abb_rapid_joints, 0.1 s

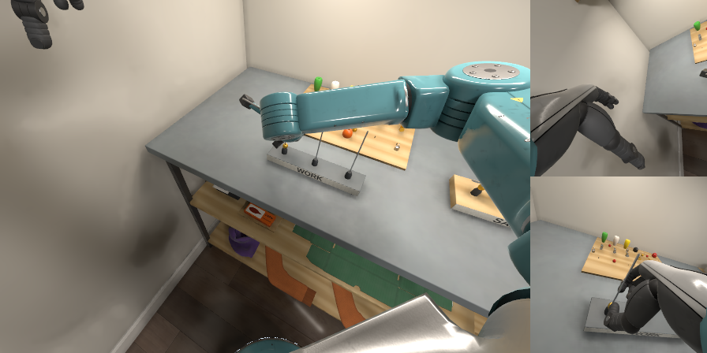R joints 93 38 -97 108 42 -101 147, 567 -229 921, 37 9 -93, 35 -94 5, 13, tips 17 26 107, 18 65 108, 6 44 68. L joints 120 19 -63 93 71 -115 58, 500 92 1245, 3 14 -99, -100 6 -2, 96, tips 15 12 123, 21 -106 124, 4 -106 125. Torso joints 270. Base. Head -19 50. Camera 155 -25 1320, 60 -21 -77, -33 -95 0
T_ROB_R: MoveAbsJ [93.0,37.9,-97.2,108.1,41.5,-101.0,146.7], vmax, fine, tool0;
T_ROB_R: g_MoveTo 13.4;
T_ROB_R: Set_thumb [17.5,26.1,107.0];
T_ROB_R: Set_index [18.0,65.3,107.9];
T_ROB_R: Set_middle [6.4,43.8,68.4];
T_ROB_L: MoveAbsJ [119.7,19.1,-62.7,92.7,70.7,-115.0,58.0], vmax, fine, tool0;
T_ROB_L: g_MoveTo 96.0;
T_ROB_L: Set_thumb [15.2,12.0,123.1];
T_ROB_L: Set_index [21.2,-105.7,124.2];
T_ROB_L: Set_middle [4.1,-106.2,125.3];
Set_torso [269.9];
Set_base [0.0,0.0,0.0];
Set_head [-19.1,50.4];

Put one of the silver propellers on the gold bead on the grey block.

T_ROB_R: MoveAbsJ [98.6,38.9,-94.9,110.4,47.1,-104.7,144.5], vmax, fine, tool0;
T_ROB_R: g_MoveTo 20.0;
T_ROB_R: Set_thumb [17.0,22.6,106.5];
T_ROB_R: Set_index [17.5,71.0,107.5];
T_ROB_R: Set_middle [6.4,43.5,72.1];
T_ROB_L: MoveAbsJ [119.8,19.1,-62.6,92.7,70.7,-115.0,57.9], vmax, fine, tool0;
Set_base [-0.1,0.0,0.0];
Set_head [-18.9,50.4];
